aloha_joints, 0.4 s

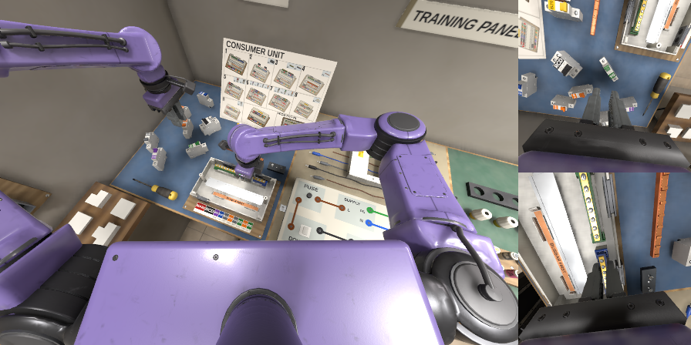R joints 83 17 84 108 -67 -102 -126, 371 31 57, 0 0 -100, 93 -36 0, 12. L joints 144 31 23 98 -24 -73 117, 520 262 186, 0 0 -100, -93 36 0, 19. Torso joints 775. Base. Head 0 64. Camera 112 0 620, 44 0 -90, -1 -100 0
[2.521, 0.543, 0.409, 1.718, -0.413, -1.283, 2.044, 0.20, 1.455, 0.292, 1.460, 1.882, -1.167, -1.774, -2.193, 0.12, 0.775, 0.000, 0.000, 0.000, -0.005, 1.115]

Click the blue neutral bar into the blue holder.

[2.516, 0.542, 0.410, 1.711, -0.410, -1.285, 2.042, 0.20, 1.430, 0.295, 1.450, 1.872, -1.206, -1.747, -2.213, 0.00, 0.775, 0.000, 0.000, 0.000, -0.005, 1.114]
